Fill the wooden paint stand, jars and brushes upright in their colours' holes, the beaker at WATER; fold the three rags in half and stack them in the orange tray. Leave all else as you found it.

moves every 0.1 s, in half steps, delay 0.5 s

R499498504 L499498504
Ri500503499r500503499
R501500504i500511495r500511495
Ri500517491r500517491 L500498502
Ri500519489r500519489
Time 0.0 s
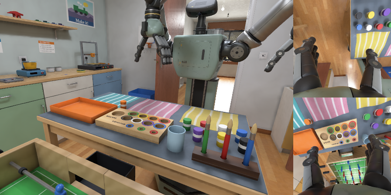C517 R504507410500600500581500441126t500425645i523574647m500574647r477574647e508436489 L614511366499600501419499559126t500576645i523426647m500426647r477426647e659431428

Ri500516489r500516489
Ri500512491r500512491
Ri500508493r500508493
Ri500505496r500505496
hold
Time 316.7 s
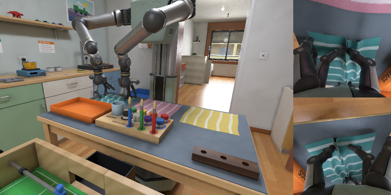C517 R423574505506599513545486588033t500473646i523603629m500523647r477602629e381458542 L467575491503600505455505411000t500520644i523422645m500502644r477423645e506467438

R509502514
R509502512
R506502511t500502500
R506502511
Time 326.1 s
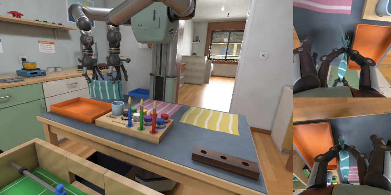C517 R412545484500600500545500589001t500490646i523577645m500508648r477587641e379439541 L454541467500600500455500411000t500519644i523422645m500502644r477423645e510438430

R498498492 L498498492
R499498496 L499498496
hold
hold
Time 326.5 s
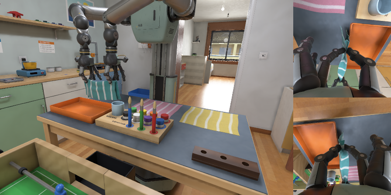C517 R410544479500600500545500589001t500490646i523577645m500508648r477587641e380439538 L452540461500600500455500411000t500519644i523422645m500502644r477423645e511437430

hold
hold
R502498500
hold
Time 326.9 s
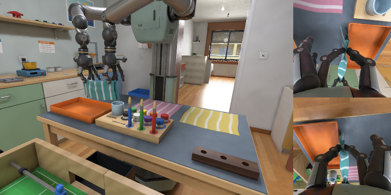C517 R409543477500600500545500589001t500490646i523577645m500508648r477587641e381439537 L451540460500600500455500411000t500519644i523422645m500502644r477423645e511437430

hold
hold
hold
hold
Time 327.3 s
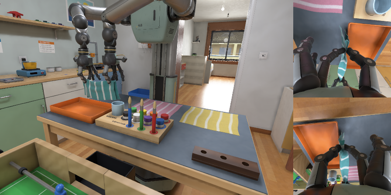C517 R409543477500600500545500589001t500490646i523577645m500508648r477587641e381439537 L451540460500600500455500411000t500519644i523422645m500502644r477423645e511437430

hold
L502498500
R500498500 L502498498
R499498496 L499498494
R496496493 L496498493
R496496491 L496498491
R494496489 L496496489
R491496486 L493496487
R490494484 L490496484
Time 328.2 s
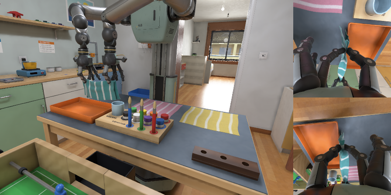C517 R409543477500600500545500589001t500490646i523577645m500508648r477587641e381439537 L451540460500600500455500411000t500519644i523422645m500502644r477423645e511437430

R488494482 L488496482
R488494480 L488496480
R488494482 L490498480
R488494482 L490498482
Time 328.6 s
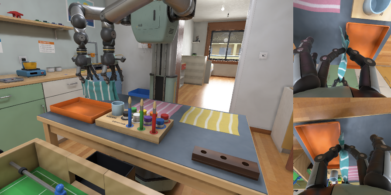C517 R407543475500600500545500589001t500490646i523577645m500508648r477587641e382439536 L449540457500600500455500411000t500519644i523422645m500502644r477423645e510437430

R491496486 L493496485
R493496487 L493496487
R494496491 L496498489
R496496493 L496498493
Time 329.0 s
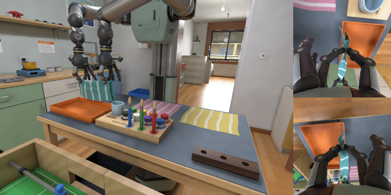C517 R405542471500600500545500589001t500490646i523577645m500508648r477587641e383438534 L446539453500600500455500411000t500519644i523422645m500502644r477423645e510436430

R497498496 L499498496
R500498498 L500498498
hold
hold
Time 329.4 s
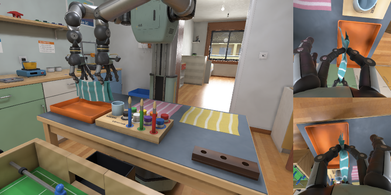C517 R402542467500600500545500589001t500490646i523577645m500508648r477587641e384438532 L444539450500600500455500411000t500519644i523422645m500502644r477423645e509436431

hold
hold
R502506502 L504506501
R502522502e504518491 L502520502e495516505
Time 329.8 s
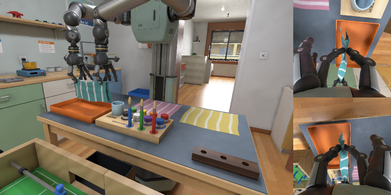C517 R401542466500600500545500589001t500490646i523577645m500508648r477587641e384438531 L443539448500600500455500411000t500519644i523422645m500502644r477423645e508436431

R502538502e506532491 L502538502e495532505
R502546500e503548493 L502546502e496546503
R502542500e502546498 L502542500e498548500
R500536502e502542498 L502538500e498544502
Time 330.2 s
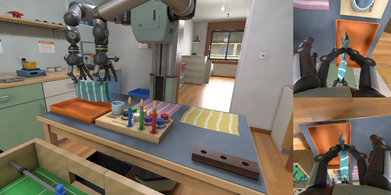C517 R401542466500600500545500589001t500490646i523577645m500508648r477587641e384438531 L443539448500600500455500411000t500519644i523422645m500502644r477423645e508436431

R500526502e502536498 L502526502e500536502
Re500522498 L503512504
L502500502
hold
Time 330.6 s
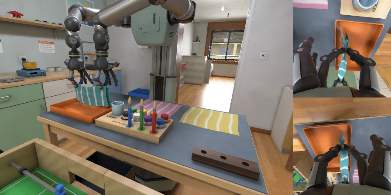C517 R401549466500600500545500589001t500490646i523577645m500508648r477587641e385444530 L443547448500600500455500411000t500519644i523422645m500502644r477423645e508442431

R505502503
hold
hold
hold
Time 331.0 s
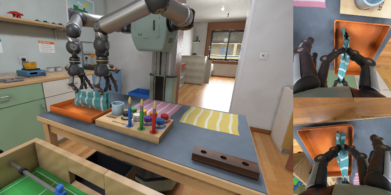C517 R401555465500600500545500589001t500490646i523577645m500508648r477587641e384451531 L443553448500600500455500411000t500519644i523422645m500502644r477423645e508449431

hold
hold
R503496504 L502496502
R503492505 L503496504
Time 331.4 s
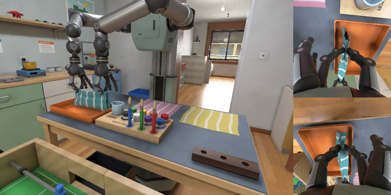C517 R401555466500600500545500589001t500490646i523577645m500508648r477587641e384451531 L443553448500600500455500411000t500519644i523422645m500502644r477423645e508449431

R503488505 L505496505
R506486507 L506494507
R508486509 L506492509
R508484511 L506492509
R506482509 L506492509
R506484509 L506492509
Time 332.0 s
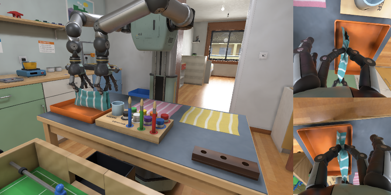C517 R401554466500600500545500589001t500490646i523577645m500508648r477587641e384451531 L443552449500600500455500411000t500519644i523422645m500502644r477423645e508449431

R506484509 L506492509
R506486509 L506494507
R506488507 L505494505
R505492505 L505496505
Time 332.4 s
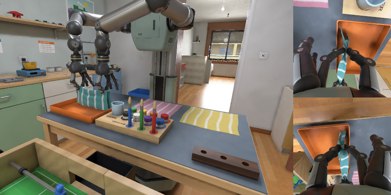C517 R402551468500600500545500589001t500490646i523577645m500508648r477587641e383449533 L444551450500600500455500411000t500519644i523422645m500502644r477423645e509448431

hold
L502498502
R502498502
hold
